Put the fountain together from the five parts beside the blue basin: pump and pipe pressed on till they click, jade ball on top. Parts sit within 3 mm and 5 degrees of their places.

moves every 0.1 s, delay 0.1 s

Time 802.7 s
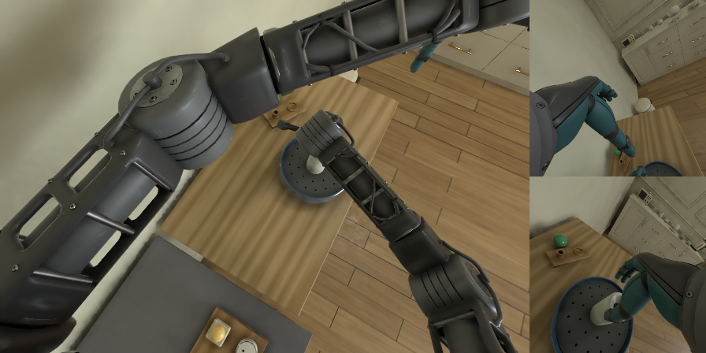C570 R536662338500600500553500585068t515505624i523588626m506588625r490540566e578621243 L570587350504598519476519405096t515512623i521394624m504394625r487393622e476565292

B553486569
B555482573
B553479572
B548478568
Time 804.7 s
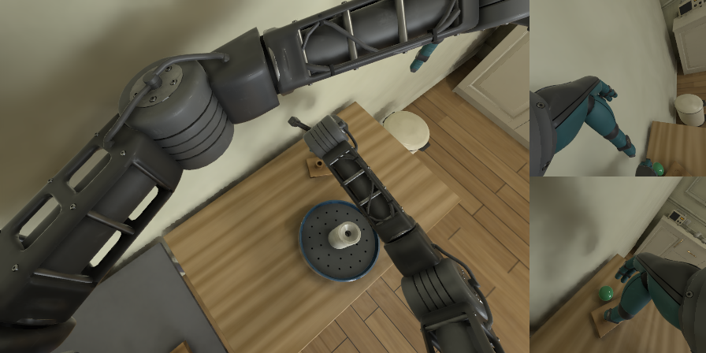C569 R543675347487598513571501571068t515505624i523588626m506588625r490540566e574625241 L570586350504598518476519405096t515512623i521394624m504394625r487393622e476565292

R519536520512518509500
R515531516510515507500
R511523512508511505500
R508515509506507503500
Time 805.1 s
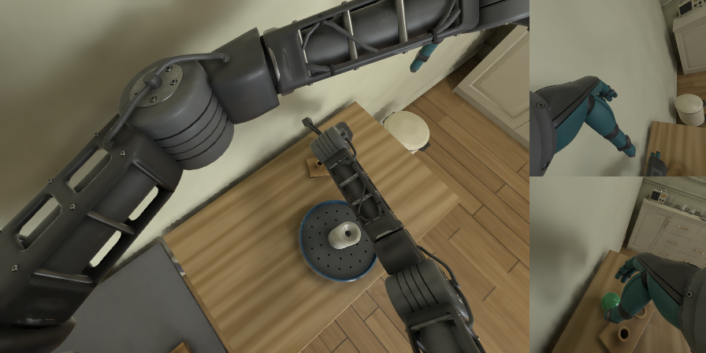C569 R550688355480593530584501554068t515505624i523589626m506588625r490540566e568627241 L570586350504598519476519405096t515512623i521394624m504394625r487393622e476565292

R504507505503504501500
hold
R500500500
hold
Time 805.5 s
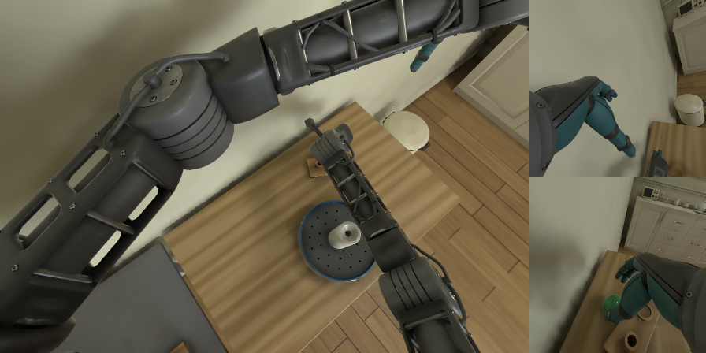C569 R551690356480592533586500551068t515505624i523589626m506588625r490540566e567626242 L570586350504598519476519405096t515512623i521394624m504394625r487393622e476565292

hold
hold
R499509499501500500500e501500500
R499518497t500504500i500496500m500496500e497500500
R500523497
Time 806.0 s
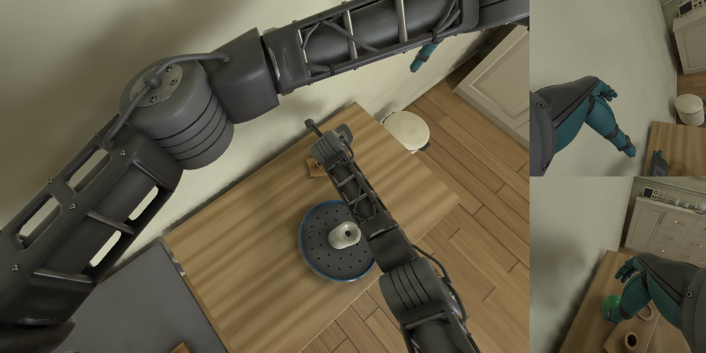C569 R550692356481592533586500551068t515505624i523588626m506588625r490540566e566626242 L570586350504598519476519405096t515512623i521394624m504394625r487393622e476565292

R499522498t500509500i500491500m500491500
R499520499t500513500i500489500m500488500
R500516500t500512500i500489500m500488500
R500509500t500499500i500501500m500501500
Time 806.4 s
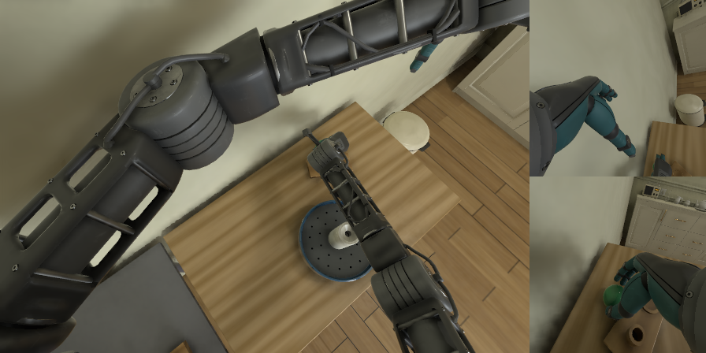C569 R550701355480592533586500551046t515516624i523577626m506577626r490540566e562626243 L570587350504598518476519405096t515512623i521394624m504394625r487393622e476565292

Rt500503500i500502500m500500499r500500499
Rt500509499i500499499m500498498r500500497
Rt500514498i500493499m500493498
Ri500492499m500492499r500500497
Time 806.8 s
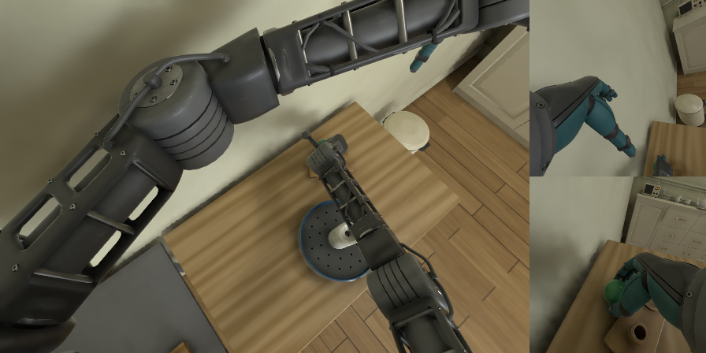C569 R550703355481592533586500551045t515517624i524578625m506577625r490541564e561626243 L570587350504598518476519405096t515512623i521394624m504394625r487393622e476565292

Rr500500497
Rt501512498i499493499
Rr500500497
hold
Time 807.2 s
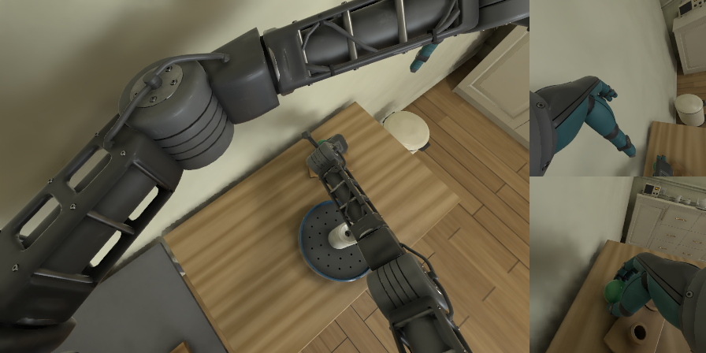C569 R550703355481592533586500551044t515517624i524576625m506576625r490541561e561626243 L570587350504598518476519405096t515512623i521394624m504394625r487393622e476565292

Rr500501497
hold
hold
Rt502513498r500501498
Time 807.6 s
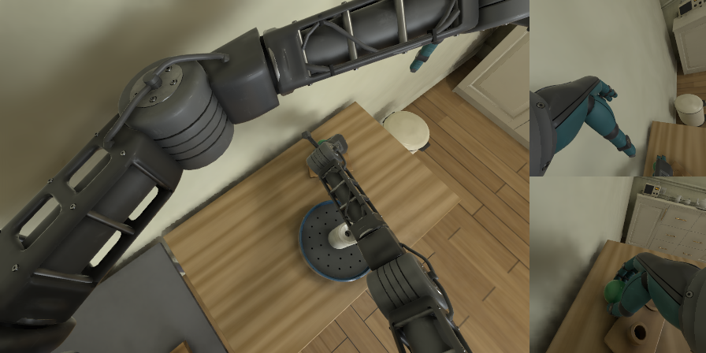C569 R550703355481592533586500551044t515517624i524576625m506576625r490541558e561626243 L570587350504598518476519405096t515512623i521394624m504394625r487393622e476565292

hold
hold
R499491500
R500482497500498500500
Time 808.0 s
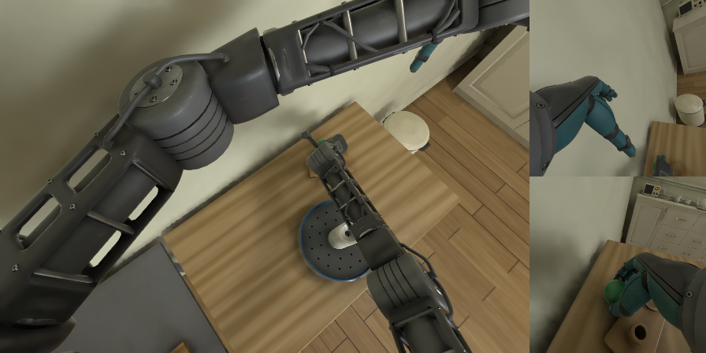C569 R550703355481592533586500551044t516517624i524576625m506576625r490542556e562626243 L570587350504598518476519405096t515512623i521394624m504394625r487393622e476565292

R502475488499492499500
R503471476497485498500
R503468464496478497500e554506467
R502465457495473496500e560497465
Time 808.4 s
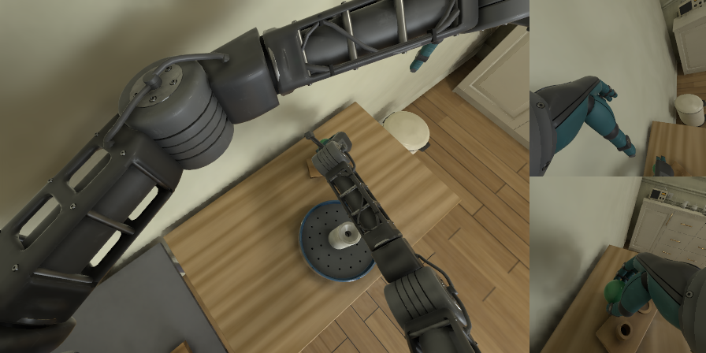C569 R550692348478593528578499563044t516517624i524576625m506576625r490542556e578630232 L570587350504598518476519405096t515512623i521394624m504394625r487393622e476565292

R502465452495470495500e559490465
R502464451495468494500e555483467
R501465450496468494500e551477470
R501464450496468494500e548471472
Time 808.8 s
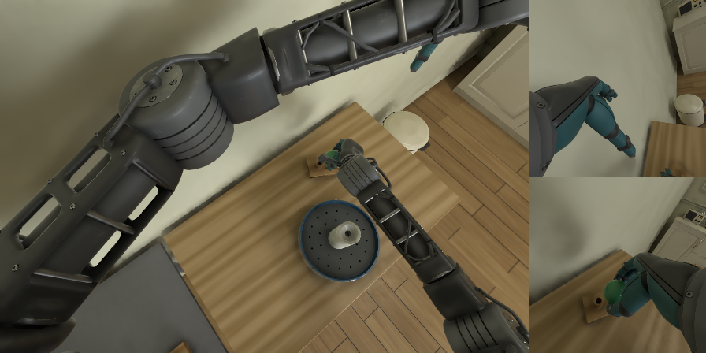C569 R551677328478597513545499589044t516517624i524576625m506576625r490542556e601624218 L570586350505598518476519405096t515512623i521394624m504394625r487393622e476565292

R502464450497469493500e544468473
R502465450498469493500e539465473
R501470450499468493500
R501475450500468493500
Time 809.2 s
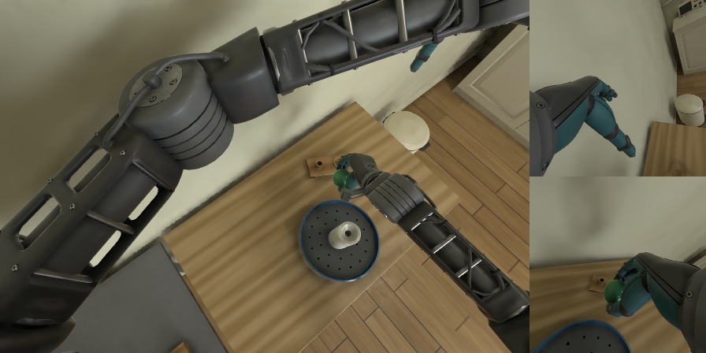C569 R552663306485599502502499600044t516517624i524576625m506576625r490542556e617610207 L570586350505598519476519405096t515512623i521394624m504394625r487393622e476565292

R501484450500469494500
R501492451501470494500
R501497457501474495500
R501499465502478496500
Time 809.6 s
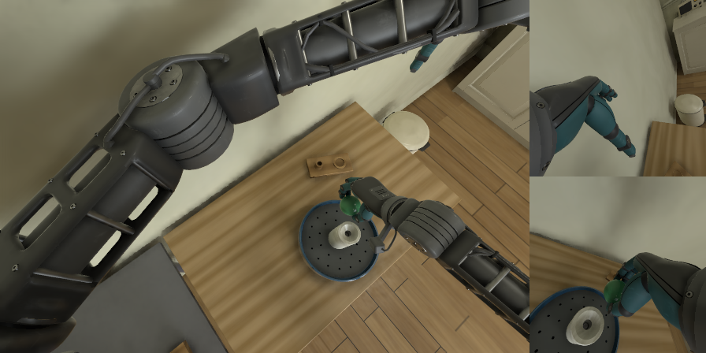C569 R553658285495600499459499591044t516517624i524576625m506576625r490542556e626598194 L570587350504598518476519405096t515512623i521394624m504394625r487393622e476565292

R501500475501484497500
R501500483501489498500
R501499491
R500500497500498500500
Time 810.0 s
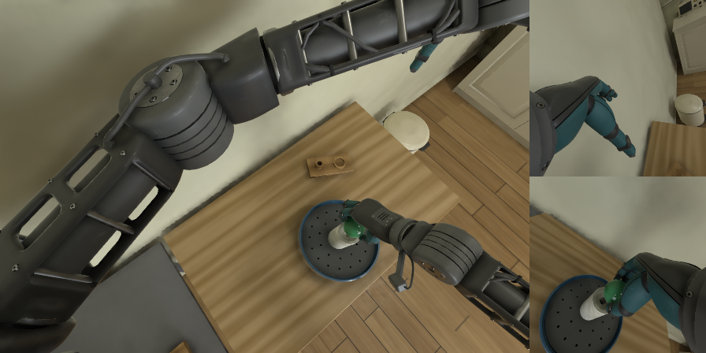C569 R553658276500600501441499581044t516517624i524576625m506576625r490542556e628593189 L570587350504598518476519405096t515512623i521394624m504394625r487393622e476565292

R500500500t500513498r500501500
hold
hold
R500503500
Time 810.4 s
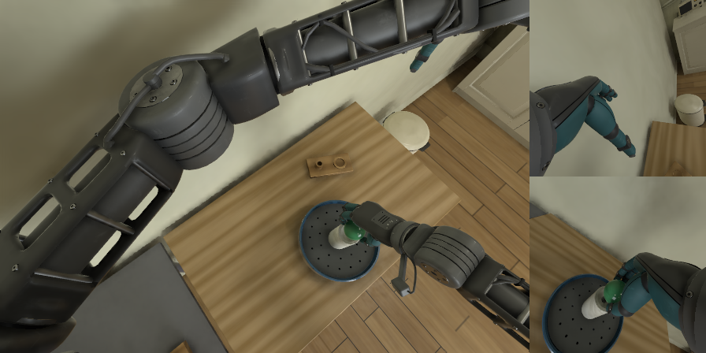C569 R553658275500600501440499580044t516517624i524576625m506576625r490543556e628593189 L570587350504598518476519405096t515512623i521394624m504394625r487393622e476565292

R499506499
R499508499
R500508500
R501508500
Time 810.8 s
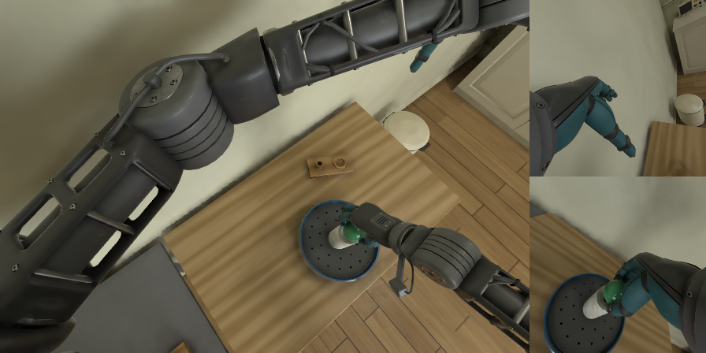C569 R553661275499600501441499580044t516517624i524576625m506576625r490543556e627595189 L570587350504598518476519405096t515512623i521394624m504394625r487393622e476565292

R501507500
R500507500
R499506500
R499504500
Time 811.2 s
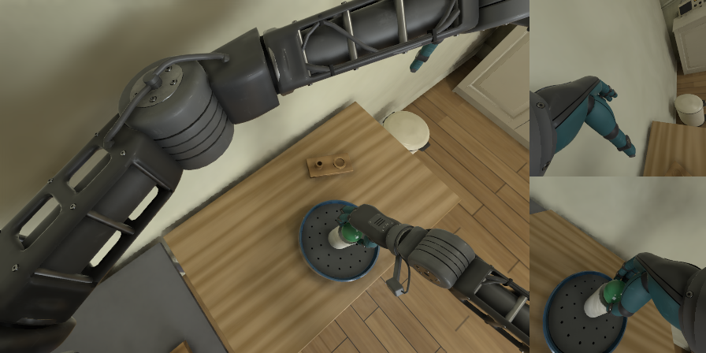C569 R553664275500600501441499580044t516517624i524576625m506576625r490543556e627596189 L570587350504598518476519405096t515512623i521394624m504394625r487393622e476565292

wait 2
Rt500510499i499496500m500495499
Rt500503500i500499500m500498500
Rt500499500i500501500m500501500
Rt500497500i500503500m500503500
R500501500t500495500i500505500m500505500
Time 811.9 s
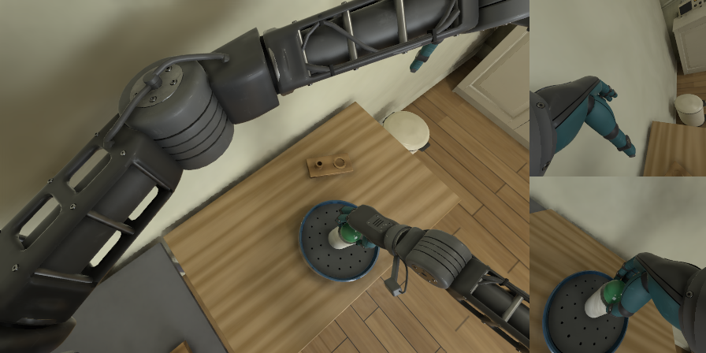C569 R553664275499600501441499580048t515515624i524578625m506577625r490543556e627596189 L570587350504598518476519405096t515512623i521394624m504394625r487393622e476565292

Rt500494500i500506500m500507500r500498504
Rt500496500i500504500m500505500r500497506
Rr500497507
R501498500t500495500i500505500m500505500r500499506
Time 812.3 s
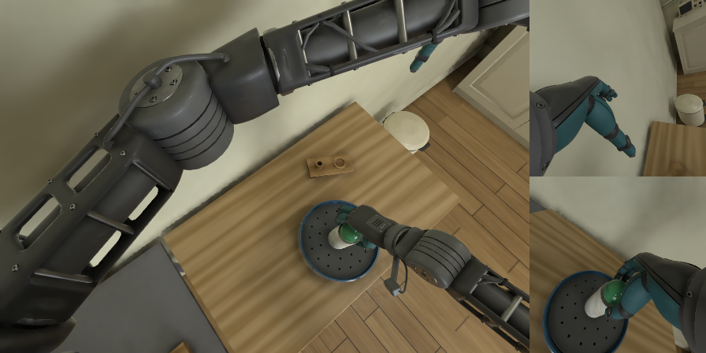C569 R553665275500600501441499580059t515510624i524583625m506584625r490540562e627596189 L570587350504598518476519405096t515512623i521394624m504394625r487393622e476565292

R500488500t500489500i500511500m500511500
R501477500
R507467501r500500501
R517464502
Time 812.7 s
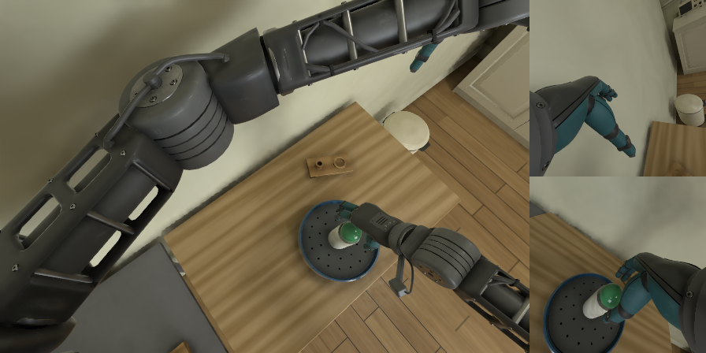C569 R554656275500600501441499580079t515500625i524594625m506594626r490540565e628592188 L570587350504598519476519405096t515512623i521394624m504394625r487393622e476565292

R531472503
R543484503
R550491503
R550492503
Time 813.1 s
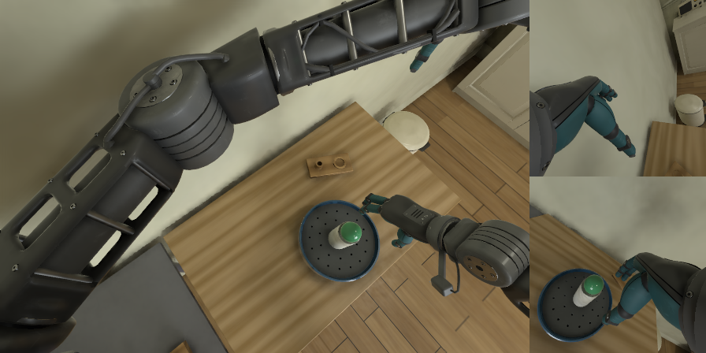C569 R570648276500600501440499580080t515499624i524594625m506594625r490540566e630582181 L570587350504598519476519405096t515512623i521394624m504394625r487393622e476565292

R547492504
R542493503
R533494502
R523496501
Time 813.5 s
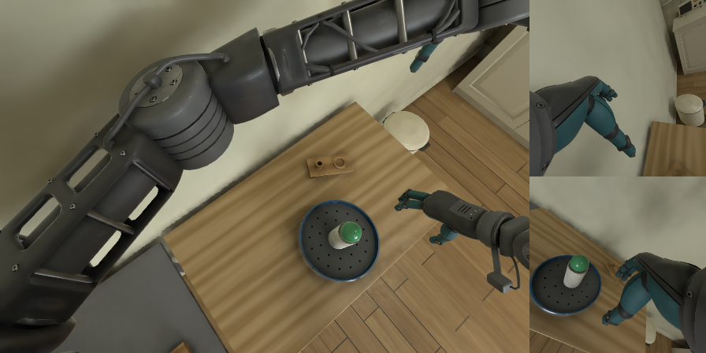C569 R588645277499600501440499580080t515499624i524594625m506594625r490540566e630575176 L570587350504598518476519405096t515512623i521394624m504394625r487393622e476565292

R511499501
R504500501
hold
hold
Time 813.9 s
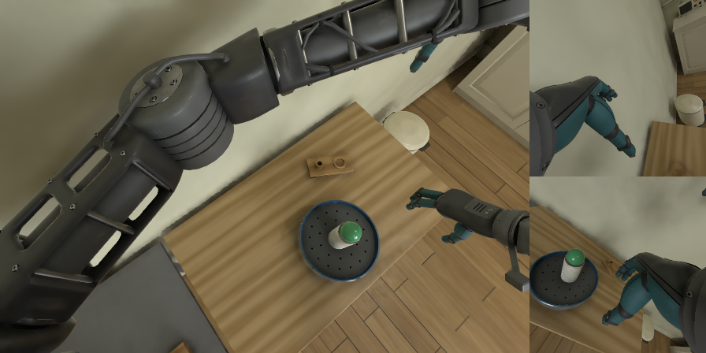C569 R591645278499600500440499580080t515499624i524594625m506594625r490540566e630575175 L570587350504598518476519405096t515512623i521394624m504394625r487393622e476565292

hold
hold
hold
hold
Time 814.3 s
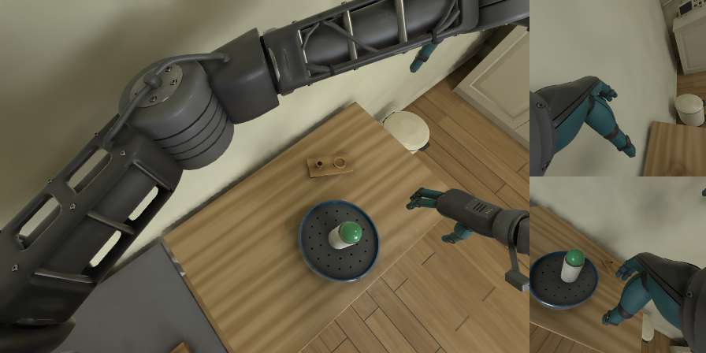C569 R590645278500600500440499580080t515499624i524594625m506594625r490540566e630575175 L570587350504598518476519405096t515512623i521394624m504394625r487393622e476565292

hold
hold
hold
hold
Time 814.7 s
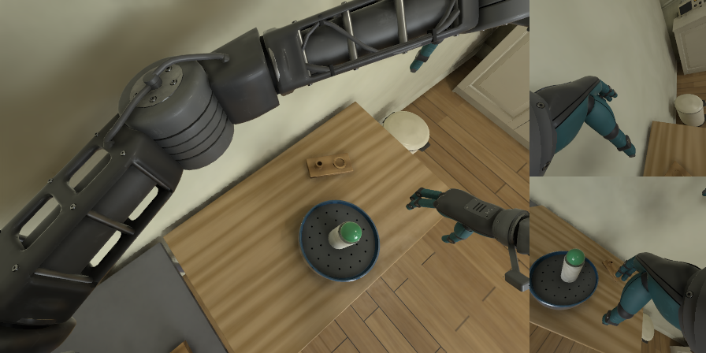C569 R590645278500600500440499580080t515499624i524594625m506594625r490540566e631575175 L570587350504598518476519405096t515512623i521394624m504394625r487393622e476565292

done
